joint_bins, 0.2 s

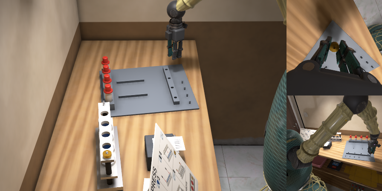R joints 148 33 -6 101 -35 -46 -50, 696 -515 104, 0 0 -100, -79 61 0, 25. Torso joints 589. Base. Camera 200 1129 1088, 30 -75 -59, -93 -37 -2

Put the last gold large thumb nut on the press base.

129 126 144 134 116 124 106 2 128 128 128 128
